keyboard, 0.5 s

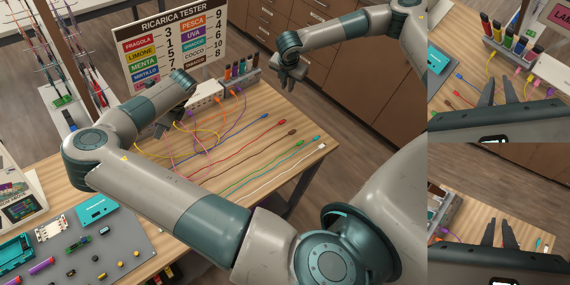R 300 754 839, 24 92 31, 79 0 -62, 18. L -182 766 616, -38 92 9, 21 -1 98, 23. Base. Camera 876, 1 80 60, 100 -1 0

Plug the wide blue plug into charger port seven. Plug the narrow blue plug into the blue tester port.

R> f5 w6 e9 L> d4 s44 i1 q21
